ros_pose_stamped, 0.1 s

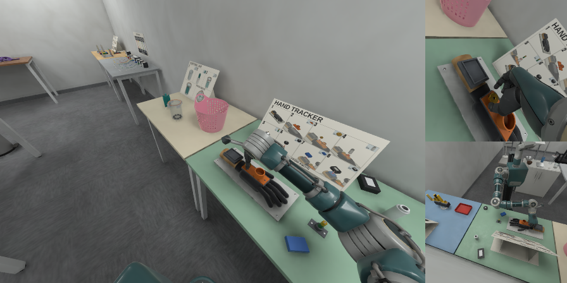R 556 117 869, 0 0 -100, 99 17 0, 23, tips 11 18 125, 15 69 125, 6 44 75, -10 41 66, -21 39 59. Base. Camera 125 40 1346, 65 39 -66, 51 -86 0
pose: {position: {x: 0.5564, y: 0.1169, z: 0.8687}, orientation: {x: -0.645, y: -0.765, z: 0.001, w: 0.002}}
gripper: {position: 0.0230}
thumb: {thumb_x: 0.0112, thumb_y: 0.0184, thumb_z: 0.1246}
index: {index_x: 0.0153, index_y: 0.0692, index_z: 0.1250}
middle: {middle_x: 0.0062, middle_y: 0.0436, middle_z: 0.0746}
ring: {ring_x: -0.0099, ring_y: 0.0406, ring_z: 0.0663}
little: {little_x: -0.0211, little_y: 0.0387, little_z: 0.0594}
base: {forward: 0.0000, left: 0.0000, turn_left: 0.000}

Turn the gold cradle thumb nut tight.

pose: {position: {x: 0.5578, y: 0.1269, z: 0.8687}, orientation: {x: -0.646, y: -0.764, z: -0.001, w: 0.001}}
gripper: {position: 0.0145}
thumb: {thumb_x: 0.0184, thumb_y: 0.0275, thumb_z: 0.1241}
index: {index_x: 0.0152, index_y: 0.0688, index_z: 0.1250}
middle: {middle_x: 0.0061, middle_y: 0.0436, middle_z: 0.0746}
ring: {ring_x: -0.0099, ring_y: 0.0406, ring_z: 0.0658}
little: {little_x: -0.0208, little_y: 0.0386, little_z: 0.0594}
base: {forward: 0.0000, left: 0.0001, turn_left: 0.001}
